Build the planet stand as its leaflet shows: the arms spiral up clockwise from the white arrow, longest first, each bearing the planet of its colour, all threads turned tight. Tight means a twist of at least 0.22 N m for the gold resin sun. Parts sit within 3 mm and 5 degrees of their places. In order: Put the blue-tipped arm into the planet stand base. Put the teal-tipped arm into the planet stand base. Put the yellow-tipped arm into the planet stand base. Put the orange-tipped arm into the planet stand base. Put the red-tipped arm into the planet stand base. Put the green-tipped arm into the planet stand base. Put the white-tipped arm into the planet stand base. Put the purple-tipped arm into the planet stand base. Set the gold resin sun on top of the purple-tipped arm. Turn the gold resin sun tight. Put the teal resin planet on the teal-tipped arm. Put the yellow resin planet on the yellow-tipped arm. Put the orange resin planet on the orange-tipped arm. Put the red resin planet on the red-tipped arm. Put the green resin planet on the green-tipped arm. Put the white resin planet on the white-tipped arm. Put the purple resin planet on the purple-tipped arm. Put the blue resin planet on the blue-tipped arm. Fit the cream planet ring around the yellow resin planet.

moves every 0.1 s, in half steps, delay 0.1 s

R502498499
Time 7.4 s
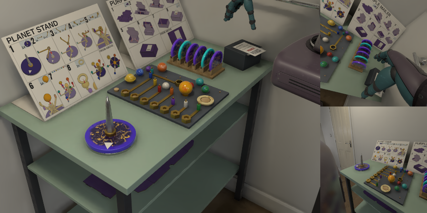C534 R571626581500600500430500572096t515488623i521606624m504606625r487607622l472604602e596500516

B500505500
B501516500
B502532500
B503546500
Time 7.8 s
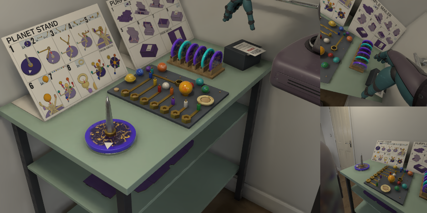C534 R569626579500600500430500572096t515488623i521606624m504606625r487607622l472604602e594500514

B504555500
B504558500
B504555500
B503546500
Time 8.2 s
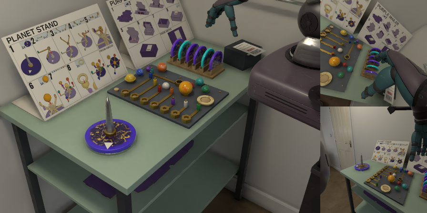C534 R550626563500600500430500572096t515488623i521606624m504606625r487607622l472604602e578500500

B502533500
R508500503 B501518500
hold
hold
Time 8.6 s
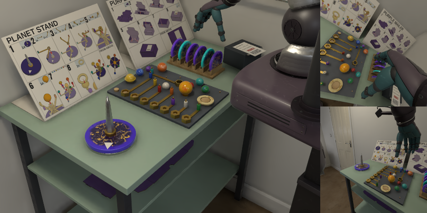C534 R541626555500600500430500572096t515488623i521606624m504606625r487607622l472604602e566500491

hold
hold
hold
hold
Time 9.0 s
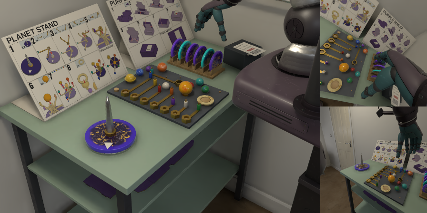C534 R542626556500600500430500572096t515488623i521606624m504606625r487607622l472604602e567500491

hold
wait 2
Ri499500500m500491500r500498500
Ri497500500m500470494r500475500l501490505
Ri495500500m501447474r501445484l504460505
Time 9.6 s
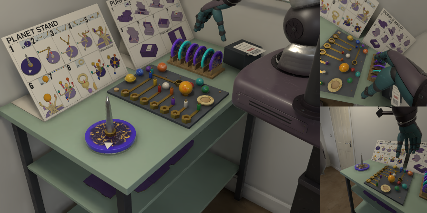C534 R542626555500600500430500572096t515488623i521606624m504605625r487606622l472604602e567500491

Ri495500500m502449453r502440459l507438484
Rm502469457r502461446l506448457
Rr502487462l503475456
Rm501499492l500497472
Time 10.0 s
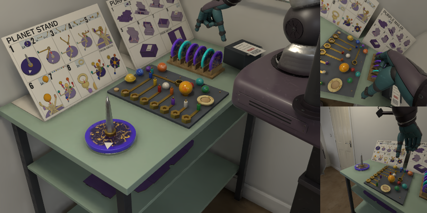C534 R542626555500600500430500572072t515488623i515605624m506545583r489541584l478542588e566500491

Rr500500495l500500493
Rm500500499r500500498l501500498
Rl501500498
Rl501500498
hold
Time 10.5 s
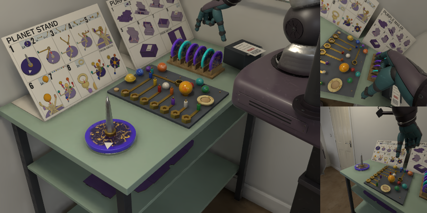C534 R542626555500600500430500572072t515488623i515605624m506544574r490540566l479539560e566500491

Rl500500499
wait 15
R486506498497496504500t500504501i500492501
R468516498495490504500t500512502i500483502
R436536500491482509500t500511501i500484501
R408554503486474513500t500513500i500487500
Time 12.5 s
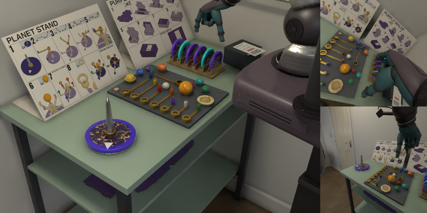C534 R540627555499600499429500571063t515492624i515597625m506544574r490540566l479539560e566501492

R383572501481468516500t500510500i500488500
R368582502477464518500t500511500i500487500
R360588501475462517500t500512500i500495500
R359592502475460517500t500511500i500495500
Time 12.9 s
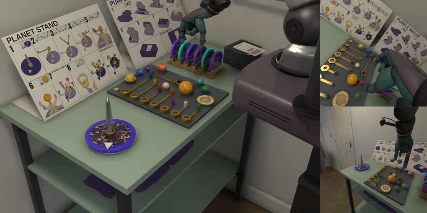C534 R523636556493599489419501559039t515507625i515579625m506544574r490540566l479539560e557510504

R356592501474460515500t500499500i500499500
R356592501474462515500t500505500i501489499m500500499r500500499l500501499
R354592502473462513500t500503500i500499500m499500500r500501500l500501500
R359592502472462511500m500500501
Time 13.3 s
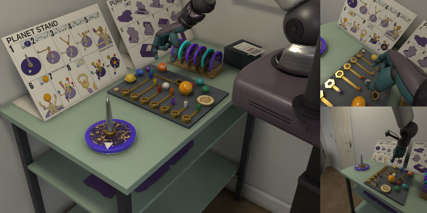C534 R500651556489596473408501539030t515514625i515574625m506543574r490540566l479539559e545527518

R365586501473464509500t500503500m500500501
R378578501477468507500
R400564500480474505500r500499500
R422550500485480505500
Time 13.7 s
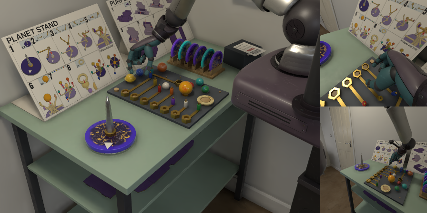C534 R478665556492590457402501520025t515519625i515574625m506543575r490541566l479540560e534551525

R452530501490488503500
R476514501
hold
hold
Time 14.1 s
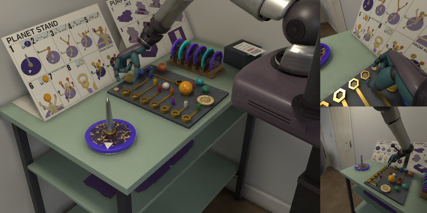C534 R468671555495587450401501511025t515519625i515575625m506543575r490540566l479540560e530566527

R502498499501500502500
hold
hold
R499518489
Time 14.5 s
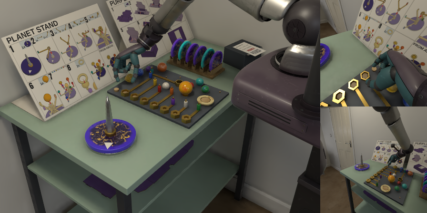C534 R467671555495587450401500511025t515519625i515575625m506543575r490540566l479540560e530567527

R497538479
R495552471
R495550471
R499534480
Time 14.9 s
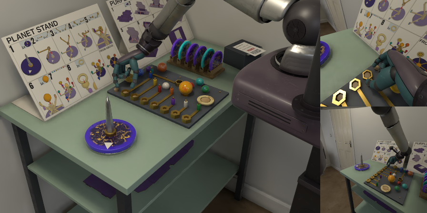C534 R467677553495586450401500511025t515519625i515575625m506543575r490540566l479540560e529569527

R501520488
hold
hold
hold
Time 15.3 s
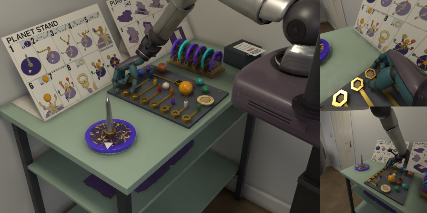C534 R466681551494587450401500511025t515519625i515575625m506543575r490540566l479540560e528572526

hold
hold
hold
R504496498
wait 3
Rt500507500i500494500
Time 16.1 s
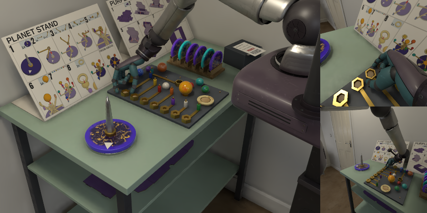C534 R467680551494587450401500511025t515519625i515575625m506543575r490540566l479540560e528572526

Rt500513500i500488500
Ri500488500
Rt500504498i500498499m500500499
Rt501514495i502491496m500500497r500501498l500500498
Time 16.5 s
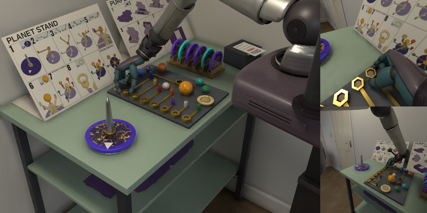C534 R467680551494587450401500511015t515525626i515566626m506543575r490540566l479540560e528572526

Rt502527490i504478491r500500497
R502496499t503534487i504472488m500500497r500500497l501500497
R500492500m500500497r500500497
R500486500t504535486i502471487m500500497r500500497l501501498
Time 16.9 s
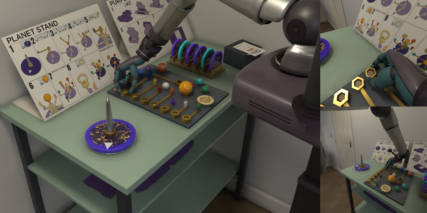C534 R467681551495587450401500511013t514526624i522564625m506544571r490540563l479540557e528572526

R499472498m500500497r500500497l500500498
R496454495500504500500t510534487m500500497r500500497l500500498
R489420486500522500500t510535486i504472488m500500497r500500497l500500498
R479392466500542500500e509364464
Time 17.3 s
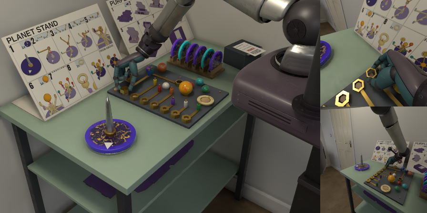C534 R466676550494587450401500512013t515526624i515564624m506544567r490540560l479540554e528569526

R468368444501564502500t505535486m500500497r500501498l500501498
R463360429500578500500
R460364422500584500500
R461372421499584498500t501534486m500501498r499501499l500501498e511354386
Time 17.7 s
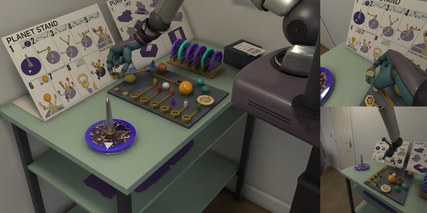C534 R460656543477586456411499545012t519527624i515565625m506544564r491541558l479541552e530545519

R464382422498582496500e488378348
R467388423498582496500e471398312
R467396427499580498500i506471487r500501499e468424293
R471406432500574500500e472448291
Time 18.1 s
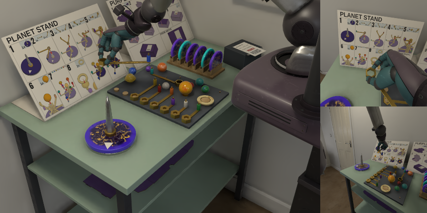C534 R453638532461587470439500579013t518527624i515565625m506545562r490542557l478542551e530524497

R475418434500570500500e475476288
R478430437500568500500
R480438436501566502500
R482444435501568502500t501533487i506470487r500501500
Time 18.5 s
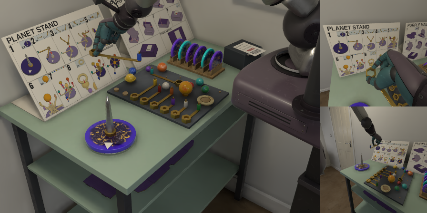C534 R449626522453587486474501597013t518527624i515565625m506545562r490542556l478542551e526517465

R487454428504574503500
R493466421504580503500
R505492411504586503500
R518516404504590503500
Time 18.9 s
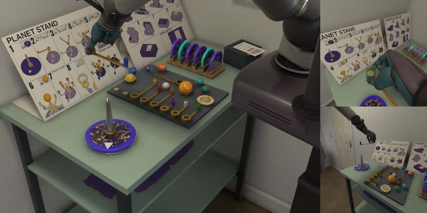C534 R448620512451587506514501599013t517527624i515565625m506545562r490543556l478542551e524527431

R533546404503592501500
R545568405504592500500
R548578412504586500500
R546576422504578500500
